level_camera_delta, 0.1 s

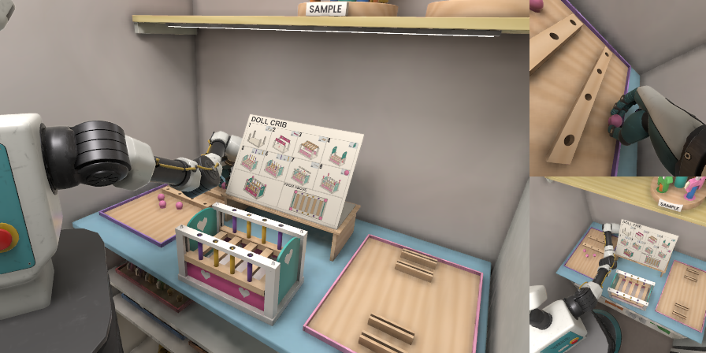R -148 579 1235, 13 98 14, -72 0 70, 19, tips 15 28 124, 23 60 126, 6 63 125, -10 40 61, -21 40 55. Base. Camera 601, 1 40 92, 100 -3 0

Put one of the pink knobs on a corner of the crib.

R500500500500500500485t501511497i499495498m500494498r500500497l500500498
